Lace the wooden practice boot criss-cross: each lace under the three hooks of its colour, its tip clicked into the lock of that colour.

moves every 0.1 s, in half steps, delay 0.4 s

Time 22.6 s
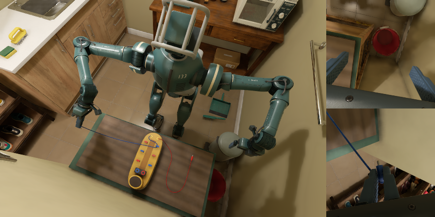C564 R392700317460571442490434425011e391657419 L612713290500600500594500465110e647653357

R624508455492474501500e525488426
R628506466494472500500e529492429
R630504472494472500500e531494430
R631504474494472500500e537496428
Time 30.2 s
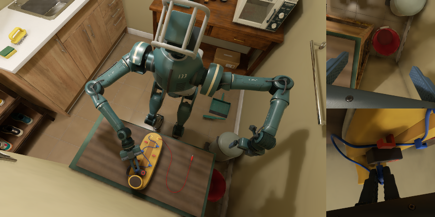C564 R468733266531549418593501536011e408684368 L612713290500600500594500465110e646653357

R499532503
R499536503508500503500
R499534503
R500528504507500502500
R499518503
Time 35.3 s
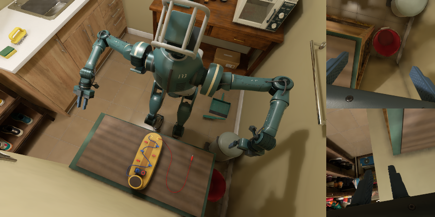C564 R378718355472567431593500462028e407681466 L611714290498600501594502466110e646653356

L448558492522494519500
L435562493523496517500
L424560491527498513500e468566433
L415554490528502511500e454556423
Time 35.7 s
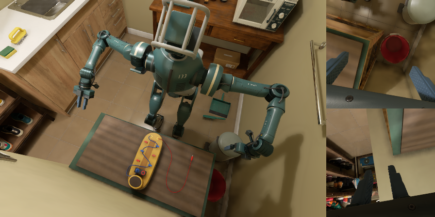C564 R378718355472567431593500462028e407681466 L606723289487599510595515473110e647663352

L405544487526506505500e444542421
L404536489523510500500e436532422
L406526489521512494500e424524420
L411516487517512489500e420508424
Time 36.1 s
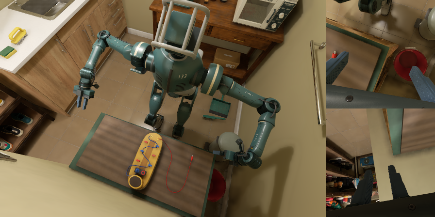C564 R378718355472567431593500462028e407681466 L591736287475593528593531480110e642677340

L419506484513514484500e415490428
L429494482507514480500e413480435
L439486480504512477500e415472445
L449482479500510477500e421466455
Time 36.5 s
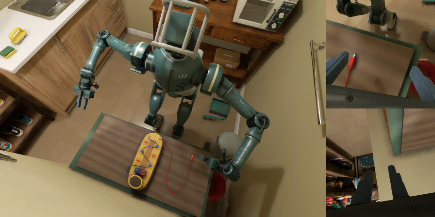C564 R378718355472567431593500462028e407681466 L571743285480586546592533478110e628685322

L459478477497508475500e427464466
L468474478494508479500e436466473
L475476480493506481500e448468481
L483480483494504485500e458476486
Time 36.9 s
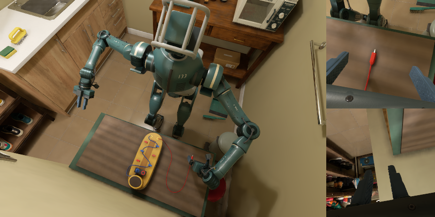C564 R378718355472567431593500462028e407681466 L556741280498585552594520471110e609681308

L489484489496502491500e472478494
L493490494498500494500e483488496
hold
hold
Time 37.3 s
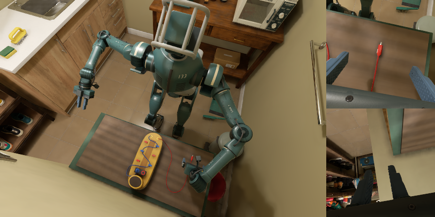C564 R378718355472567431593500462028e407681466 L550736276514586548594504466110e595674302

L503502501500500500460
L502508506500500500460
L504518509500500500460
L506530517500500500460
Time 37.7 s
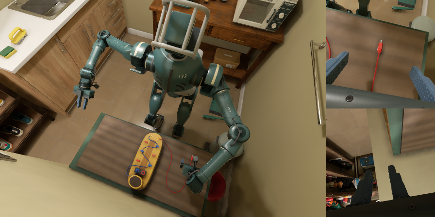C564 R378718355472567431593500462028e407681466 L548734275518586547594500466110e591671300

L507540525499500503460
L509546529499500503460
L509548529500500500460
L508548527
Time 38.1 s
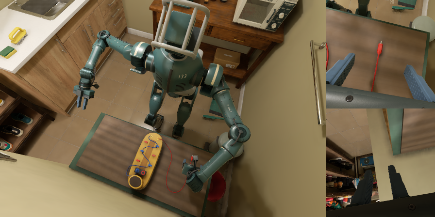C564 R378718355472567431593500462028e407681466 L549737276518586547594500466084e592672301

L510544526
L508538521
L505532513
L502522506
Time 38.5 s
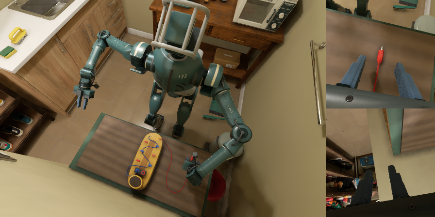C564 R378718355472567431593500462028e407681466 L551747282517587547594500465048e596675302

L501514502
hold
L501512502500500500469
hold
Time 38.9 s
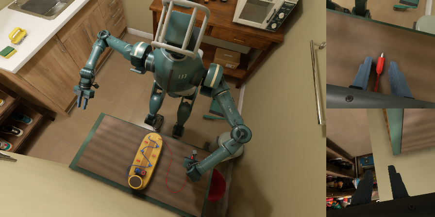C564 R378718355472567431593500462028e407681466 L552754286517587547594500466031e598679303

hold
hold
hold
hold
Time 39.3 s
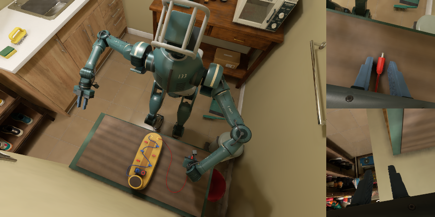C564 R378718355472567431593500462028e407681466 L552754286517587547594500466022e598679303

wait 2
L503492501
L503470501
L496428501494496502500e524458506
Re500498500 L490398502489492504500e531444509
L481386501477484507500e541440517
